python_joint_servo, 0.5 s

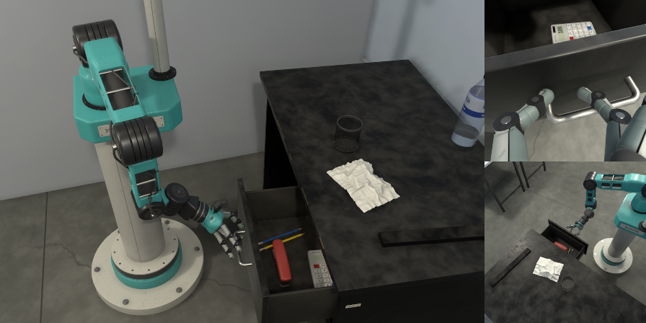R joints -9 94 102 -61 -32 1, 415 299 624, 27 79 -55, 95 -32 0, 25, tips 0 -20 121, 19 86 109, 0 19 123, -19 86 109. Camera 1241 68 1668, -72 21 -67, 27 96 0
arm.servo_j([-0.154, 1.641, 1.782, -1.056, -0.554, 0.010])
arm.gripper.move(0.025)
arm.move_thumb(0.000, -0.020, 0.121)
arm.move_index(0.019, 0.086, 0.109)
arm.move_middle(0.000, 0.019, 0.123)
arm.move_ring(-0.019, 0.086, 0.109)

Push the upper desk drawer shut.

arm.servo_j([-0.413, 1.606, 1.616, -0.887, -0.658, 0.389])
arm.gripper.move(0.026)
arm.move_thumb(0.000, -0.022, 0.122)
arm.move_index(0.019, 0.086, 0.108)
arm.move_middle(0.000, 0.020, 0.123)
arm.move_ring(-0.019, 0.087, 0.109)
